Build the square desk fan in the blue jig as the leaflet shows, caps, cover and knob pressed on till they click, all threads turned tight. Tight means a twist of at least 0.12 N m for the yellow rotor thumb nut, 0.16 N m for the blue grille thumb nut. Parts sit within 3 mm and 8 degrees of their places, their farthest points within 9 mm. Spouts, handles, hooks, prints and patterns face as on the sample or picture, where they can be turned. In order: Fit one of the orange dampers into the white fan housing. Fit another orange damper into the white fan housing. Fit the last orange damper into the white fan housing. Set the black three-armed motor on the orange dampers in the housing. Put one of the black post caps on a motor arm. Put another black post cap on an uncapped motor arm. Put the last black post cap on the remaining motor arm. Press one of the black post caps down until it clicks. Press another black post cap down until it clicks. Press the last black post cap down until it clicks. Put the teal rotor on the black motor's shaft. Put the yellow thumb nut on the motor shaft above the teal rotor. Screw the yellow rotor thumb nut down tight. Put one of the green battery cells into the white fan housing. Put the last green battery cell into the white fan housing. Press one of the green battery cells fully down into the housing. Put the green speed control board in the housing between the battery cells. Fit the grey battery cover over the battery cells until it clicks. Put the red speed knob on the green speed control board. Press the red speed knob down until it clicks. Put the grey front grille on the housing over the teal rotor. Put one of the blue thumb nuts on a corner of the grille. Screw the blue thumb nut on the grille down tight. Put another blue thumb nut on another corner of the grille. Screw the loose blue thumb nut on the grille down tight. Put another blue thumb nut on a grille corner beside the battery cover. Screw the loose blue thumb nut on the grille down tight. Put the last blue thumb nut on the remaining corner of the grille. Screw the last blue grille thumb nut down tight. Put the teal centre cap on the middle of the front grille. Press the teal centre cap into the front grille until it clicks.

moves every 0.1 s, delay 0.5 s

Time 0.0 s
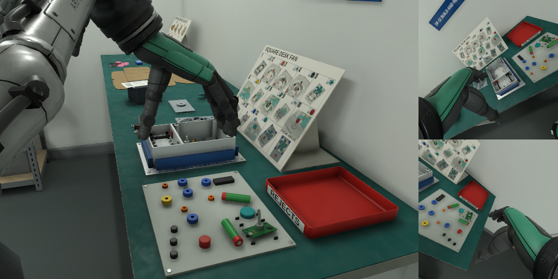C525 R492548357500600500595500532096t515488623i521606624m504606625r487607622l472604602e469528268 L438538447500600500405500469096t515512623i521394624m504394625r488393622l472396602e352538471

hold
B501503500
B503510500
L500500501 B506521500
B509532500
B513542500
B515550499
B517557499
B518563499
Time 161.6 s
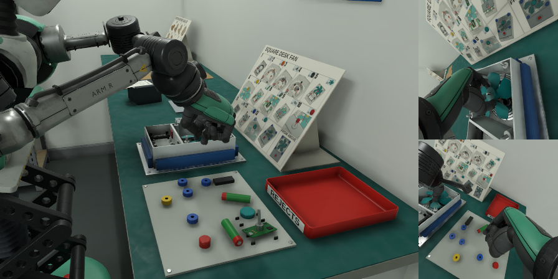C525 R498570396487595528591500542000t521544580i518548625m506543574r490540567l478539560e424547315 L497600468476595518437499422018t514476624i515432625m507455563r490457556l478458551e438536503

Lt500501500i500501500
Li500499500
Lt500501500i500498500
Lt500502500i500498500
Lt500503500i500497500
Lt501507500i500494500m500501504r500502503l501502502
Lt502507500i500494500m500501506r500501503l501503503
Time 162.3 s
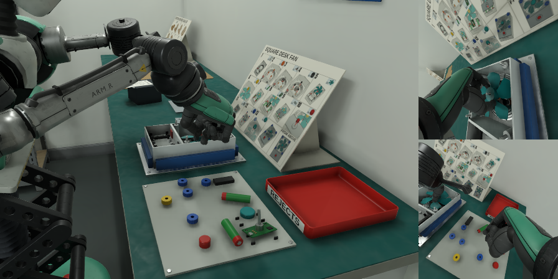C525 R498570396487595528591500542000t521544580i518548625m506543574r490540567l478539560e424547315 L497600468476595518437499422020t514478624i515431625m507455563r490457556l478458551e438537503

Lt502506500m500500506r500502506l500502505
Lm499500506r500500504
L500497500t501501501m499500506r500501503l500500503
L500494500r500500502
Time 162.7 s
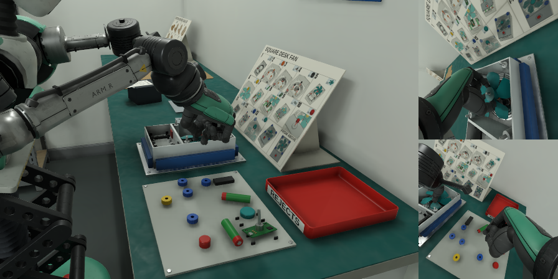C525 R498570396487595528591500542000t521544580i518548625m506543574r490540567l478539560e424547315 L497600468476595518437499422023t513480624i515428625m507455563r490457556l478458551e438537503

L500489500t500498500m500500502r500500502l501500502
L500485500t500497500r500500502
L500484501r500500502l501500502
L499487501l500500501
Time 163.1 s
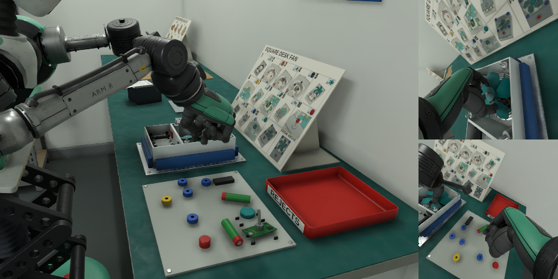C525 R498570396487595528591500542000t521544580i518548625m506543574r490540567l478539560e424547315 L497600468476595518437499422032t515487624i515423625m506456572r490459562l478461557e438537503

L499491500r500501501l500500501
Lm500500501r500501501
hold
hold
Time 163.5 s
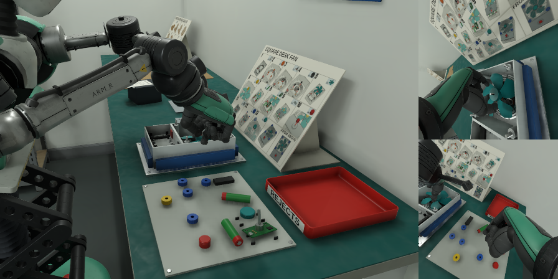C525 R498570396487595528591500542000t521544580i518548625m506543574r490540567l478539560e424547315 L497595468477595518437499422030t515485624i515423625m506456574r490459564l479461558e438535504

Rt500500502i499503501m500500501
Rt499498518i499517504m500501512r500499504l500500501
Rt497481538i500538504m499511532r499501525l501498514
Rt496458540i503548499m498539546r498528550l499510539
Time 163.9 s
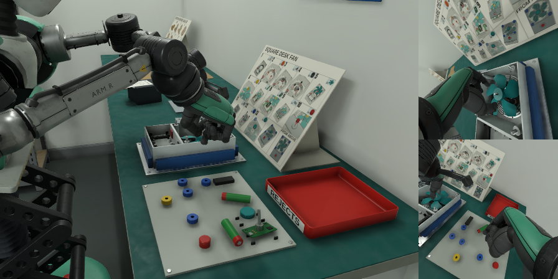C525 R498570396487595528591500542000t521544580i518548625m506543574r490540567l478539560e424547315 L497592468477595518437500422030t515484625i515423625m506456574r490460566l479461560e437534504

Rt496448524i505537497m498559537r498556549l495543546
Rt498464506i504523495m499544517r499557528l493565527
Rt499481498m500525502r499540505l496553504
Rm500511499r500519498l500523495
Rl500508496
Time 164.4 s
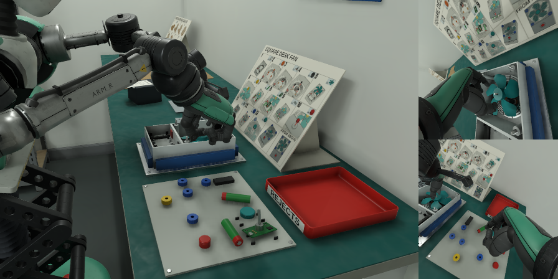C525 R498570396487595528591500542011t519536609i517575629m505548598r490538583l478536569e424547315 L497592468476595518437499422030t515484625i515423625m506456574r490460566l479461560e437534504

Rm500503500l500504498
R499501501500498500500t500507501i500497500m500493500r500495500l500495502 L498498503499500500500
R497503501499495499500t500511501i500491500m500488500r500489500l500490505 L495496508498502499500
R495507502499490498500t500514501i500492500m500488500r500489500l500493504 L490492516497505497500
